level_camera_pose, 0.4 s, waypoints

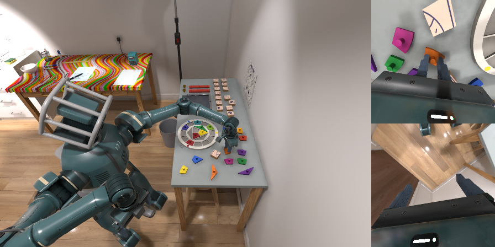R -197 684 250, 0 100 0, 53 0 85, 110. L 214 940 734, 0 100 0, -30 0 95, 22. Base. Camera 967, -3 70 71, 100 4 0
R451671312500600500553500585110 L554735433500600500470500595022 B500500500

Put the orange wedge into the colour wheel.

L554736433500600499470501595000
